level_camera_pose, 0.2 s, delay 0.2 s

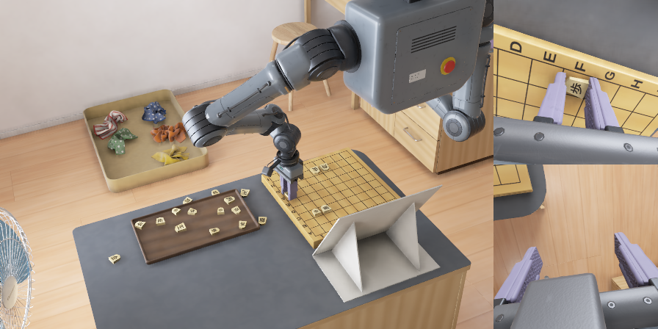R 342 1112 1888, -30 95 13, -41 -25 88, 94. L 51 1261 1555, 0 100 0, -52 0 86, 27. Base. Camera 1305, -4 59 81, 100 7 0
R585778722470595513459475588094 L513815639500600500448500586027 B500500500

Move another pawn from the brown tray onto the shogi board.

R586778722 L513816639500600500448500586042
